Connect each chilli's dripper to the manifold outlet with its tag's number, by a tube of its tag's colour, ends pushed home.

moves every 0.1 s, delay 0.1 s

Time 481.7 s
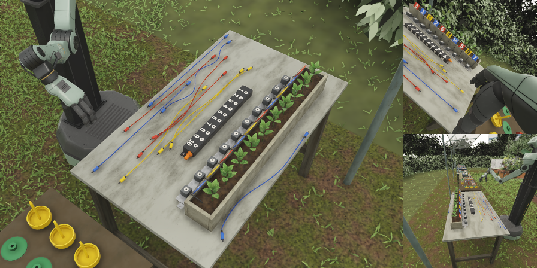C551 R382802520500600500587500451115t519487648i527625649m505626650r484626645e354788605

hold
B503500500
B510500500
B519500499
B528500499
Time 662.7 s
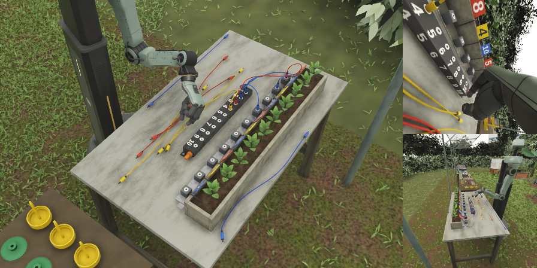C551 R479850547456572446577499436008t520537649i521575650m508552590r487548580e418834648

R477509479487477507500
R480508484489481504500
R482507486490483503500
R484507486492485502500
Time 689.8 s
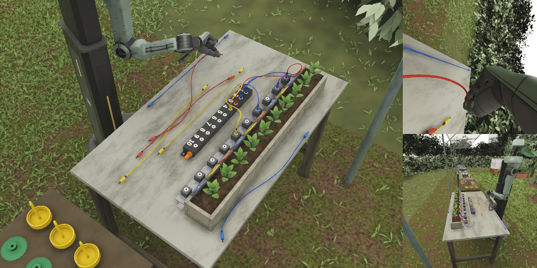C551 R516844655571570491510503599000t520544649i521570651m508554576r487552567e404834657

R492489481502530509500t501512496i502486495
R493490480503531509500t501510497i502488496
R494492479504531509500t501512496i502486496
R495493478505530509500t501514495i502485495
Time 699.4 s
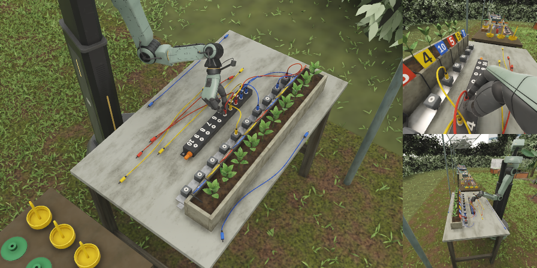C551 R524854571546586479441512420000t520544649i521570651m509554576r487552568e438830643

R500495500t501504499i501494499m500499503r500499502
Rm500499504r500498503
Ri501494498m500499504r500499504
Rt501506499r500499503
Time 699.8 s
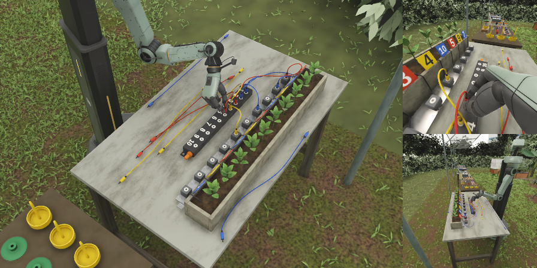C551 R524852571546586479441512420000t519543649i522569651m509553580r487550571e439830643

Rt501507498m500500502
R500501501499500501500t501509497i501493498
R500503501497500501500m500500499r500500499
R500504501495500501500i501492498m500500498r500501498
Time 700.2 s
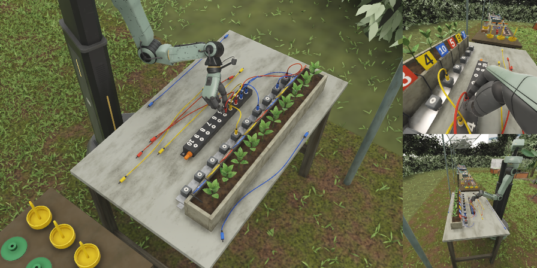C551 R524853571546586477441510420000t520544648i522571651m509553581r487550572e438830643

R499504501495500501500m500500497
R500503501t501507498r500501498
R500504501
R499505500
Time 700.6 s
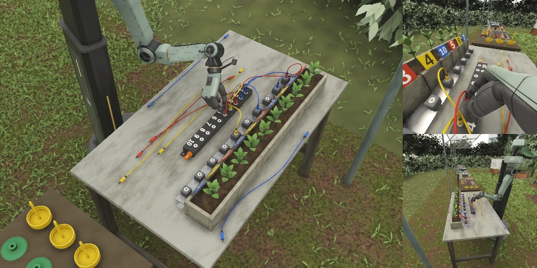C551 R524854572545585473441506420000t520544648i522570651m509553578r487551570e437831644

R499505500
hold
Rt501509497i501490497m500501499r500500499
Rt501510497i501489497m500501498
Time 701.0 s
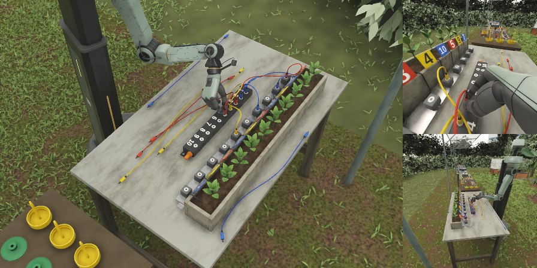C551 R524855572545585473441506420000t520544648i521570651m509553578r487551569e437831644

Rt501512497i502487496r500501498
R500502500t502515495i503484494
R500504500t502519493i504480492
R500506500t502520493
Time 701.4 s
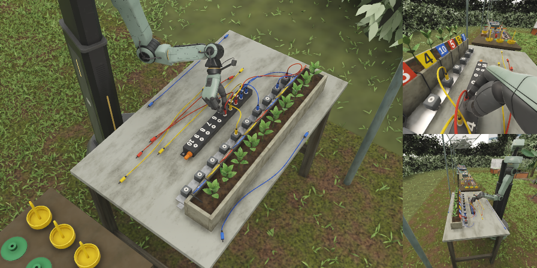C551 R524855572545585473441506420000t520545648i522569651m509554577r487552568e437831644

R500507500i503480493
R500507500t501519493
hold
R500505501
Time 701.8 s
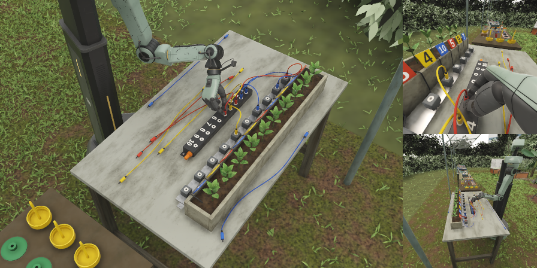C551 R524856572545585473441506420000t520545648i523570651m509554576r487552567e436831644

hold
hold
R501502500
R501500499t501514495i501484494
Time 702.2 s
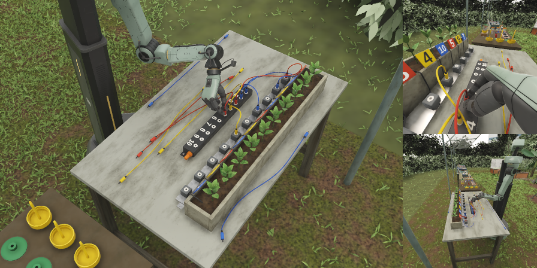C551 R524856572545585473441506420000t520546648i523570651m509554576r487552567e436831645

R501499499t500505499i500494499
Rt501500500i501500500
Rt501499500i501501500
hold
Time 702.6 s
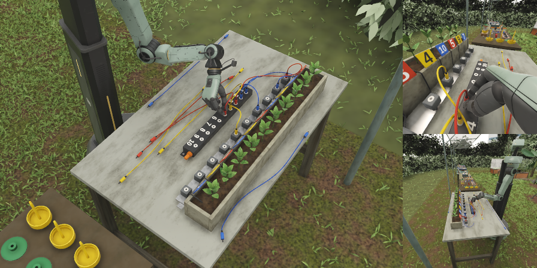C551 R524856572545585473441506420000t520544649i522571652m509554576r487552567e437831644

Rt500499500i500501500
Rt500497500i500502500
Rt500496499i500504499
hold
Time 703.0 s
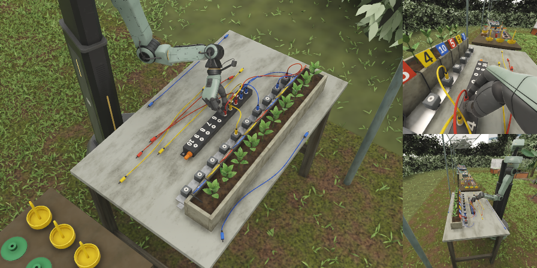C551 R524856572545585473441506420003t520542648i522573651m509554576r487552567e437831644

Rt500498500i499502499m500499505r500498505
Ri499500500m499500507r500499506
R501495500499500501500i499498500m499500507r500499506
R502491500498500503500m500500503r500499506
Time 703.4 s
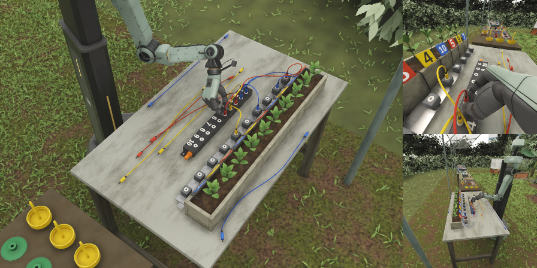C551 R524856572545585473441506420006t520539648i521576650m508553582r487551572e437831644

R503489499498500504500m500500503r500498505
R503490499498500504500r500498505
R502493499m500500503
Rm500500503
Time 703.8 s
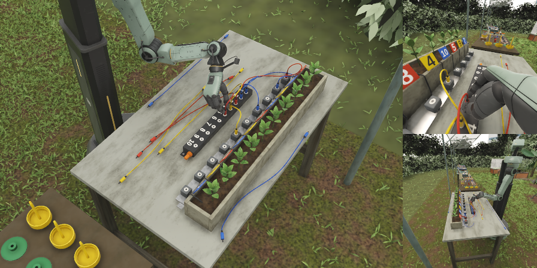C551 R525851571540587470441500420005t520539648i521574650m508553585r487548579e440830643

R500500500
Ri500497500m500499503
Rt499504501i500494500
hold
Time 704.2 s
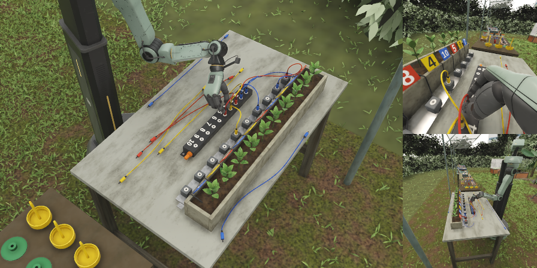C551 R525851571540587470441500420003t520540649i521571651m508552589r487548579e441830643

Rt500504500
Rt501503499i501496499
Rt500502500i500499500
Rt500502500
R500502501
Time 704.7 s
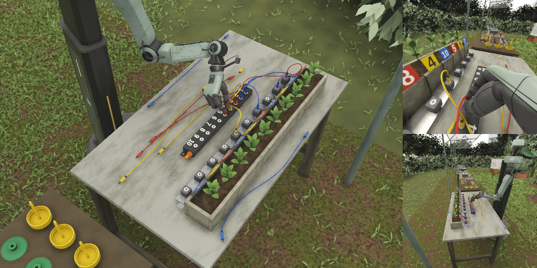C551 R525851571540587470441500420000t520544649i522568651m508552590r487548579e441830643

R500505501
R499506501
R499507501t499502499
R500508501
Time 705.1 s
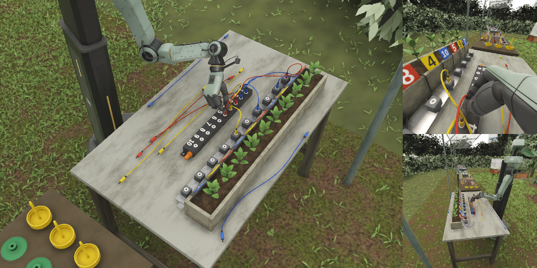C551 R525852571541586470441500420000t520544649i522568651m508552590r487548579e440830644

R500510501i500500499
R500512501
R500513501
R500514501
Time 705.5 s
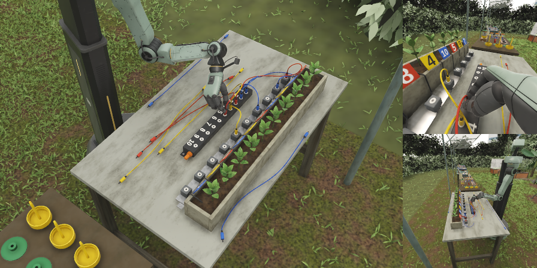C551 R525854572541586470441500420000t522543649i521570650m508552590r487548579e439830644

R500513500t498506498i501492498m500500499r500500499
R501505501t501508498i502490497m500500496r500500497
R501502502t502509498i502489497r500500496
R501503501t502510497m500500496
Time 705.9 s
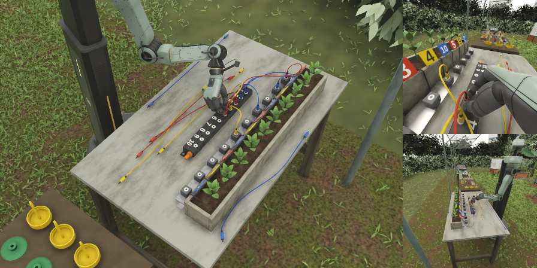C551 R525857572540586470440500420000t519544649i522570650m508552587r487548578e439830644

R501503499i501488496m500500496r500500497
Rt502511497i502487496m500500496r500500497
Rt502512496i502487495m500500496r500500497
R501503500t502513496m500500496r500501497
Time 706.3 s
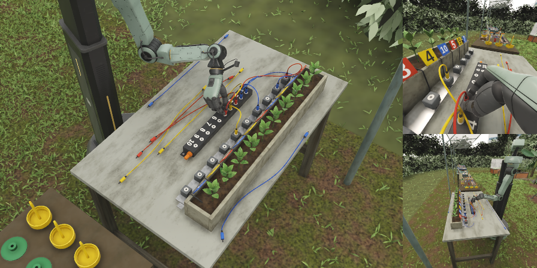C551 R525857572540586470441500420000t519544649i522569650m508553582r487548574e439830644

Rm500500496r500501497
Rt501509497i501490497m500500498r500500498
R500502501t500503499i500497499m500500501r500499501
R499500501t500499500i501500500m500500502r500499502
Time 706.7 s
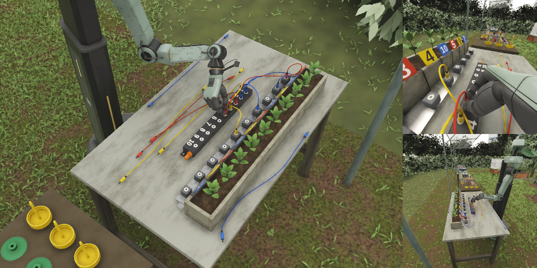C551 R525857572540586470441500420000t519544649i522569650m508553579r487549570e439830644

R498497502i500501500m500500502
R498495502t500499500
R497493502t500499500i499501500
R497493502t500497500i500503500
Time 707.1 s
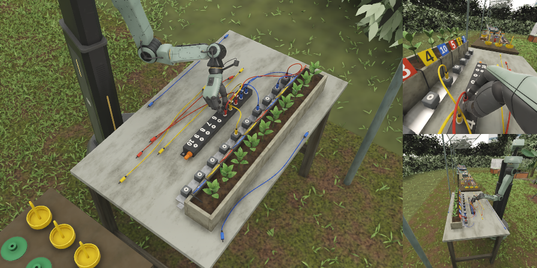C551 R524855573540587470441500420000t519542649i522571650m508553581r487548572e438831645

R497494502t500495500i499504500m500500503r500500502
R497494501r500500505
R497494501t500497500i499503500r500500506
R497494502m500500503
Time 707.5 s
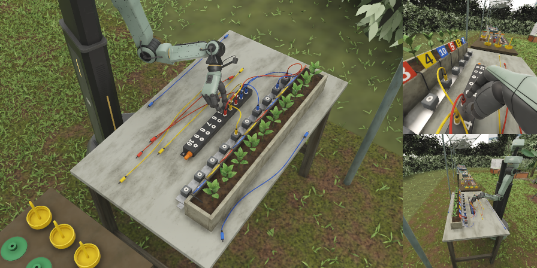C551 R522852573540587470441500420007t519537649i521575650m508553584r487548577e437831645

Ri500501500r500500503
Rm500500503
Rm499500503
hold
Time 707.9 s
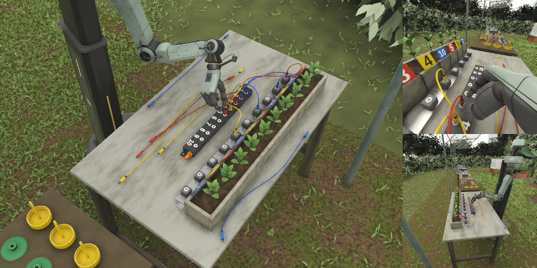C551 R522851574540587470441500420008t519537649i521576650m508552586r487548580e437831645

Rt500502500i500498500m500500503
R504500498t500503499i500497499m500500501
R507500496t501508498i501492498m500500498r500501498
R509500495t500501500i500499500m500500501r500501500
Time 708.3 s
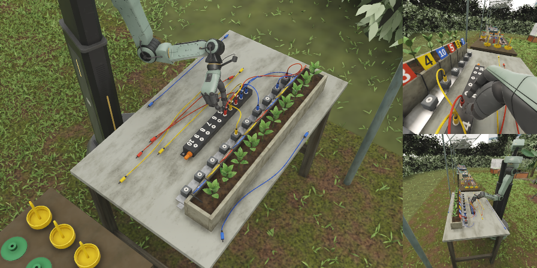C551 R524852573540587470441500420003t519540648i521572649m508552589r487548579e439830644

R508499496t501504499i501496499m500500499r500500499
R505499498t501506498i501494498m500500497r500500496
Rt500497501i500502501m500500501r500500501
R500500500i499505502r500500502
